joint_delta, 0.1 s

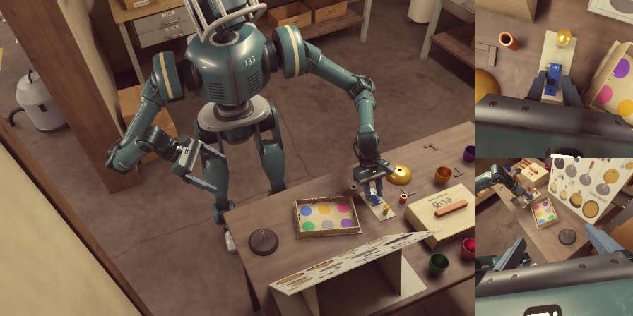R joints 44 42 -18 119 -93 83 -14, 450 -128 306, 31 74 -60, 92 -38 1, 110. L joints 14 52 -20 104 -139 77 32, 478 379 28, 39 6 -92, 14 -99 -1, 31. Torso joints 424. Base. Camera 1180 -122 1145, -67 6 -74, 21 97 -11

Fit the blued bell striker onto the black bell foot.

L501500500501500501500495 B500500500
